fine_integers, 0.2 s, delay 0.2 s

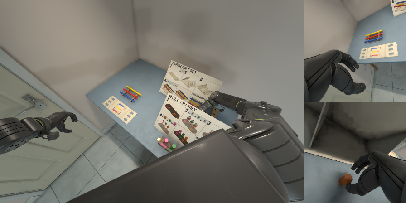R 315 -487 52, 0 0 -100, -2 100 0, 32, tips 13 18 104, 20 63 105, 5 63 105, -9 34 55, -18 33 50. L 423 241 320, 0 0 -100, -94 33 0, 36, tips 13 -15 104, 20 -63 105, 6 -63 105, -8 -34 55, -18 -32 50. Base. Camera 119 -28 759, 53 -22 -82, -38 -92 0
31477,-48692,5190,378,-31386,-49,3193,1292,1830,10397,1994,6277,10502,512,6290,10465,-873,3414,5537,-1804,3267,4989,42280,24065,32005,-18111,25658,7,3581,1256,-1504,10430,2002,-6346,10533,569,-6344,10529,-830,-3386,5531,-1794,-3249,4977,0,0,0

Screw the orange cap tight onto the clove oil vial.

31359,-48693,2549,366,-31380,-16,3254,1306,1665,10465,2018,6183,10504,512,6237,10564,-870,3392,5579,-1768,3268,5053,42296,24050,32002,-18113,25657,-6,3563,1271,-1461,10426,1999,-6350,10531,572,-6347,10530,-833,-3401,5535,-1735,-3226,4954,-25,-2,-3
